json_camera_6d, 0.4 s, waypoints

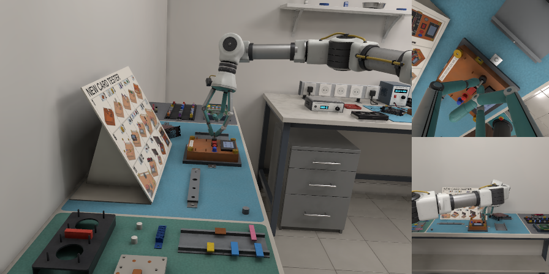R 31 -13 1129, -19 98 4, 96 18 21, 25, tips 0 -9 201, -36 -21 140, -6 4 199. Base. Camera 398, 6 -95 -31
{"arm": {"position": [0.031, -0.013, 1.129], "rotation": [-0.201, -0.077, 0.976, 0.961, 0.176, 0.212], "gripper": 0.025, "thumb": [0.000, -0.009, 0.201], "index": [-0.036, -0.021, 0.140], "middle": [-0.006, 0.004, 0.199]}, "base": [0.000, 0.000, 0.000]}

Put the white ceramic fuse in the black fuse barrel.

{"arm": {"position": [0.030, -0.011, 1.130], "rotation": [-0.202, -0.077, 0.976, 0.961, 0.175, 0.212], "gripper": 0.010, "thumb": [0.000, -0.005, 0.199], "index": [-0.036, -0.020, 0.140], "middle": [-0.003, -0.001, 0.197]}, "base": [0.000, 0.000, 0.000]}
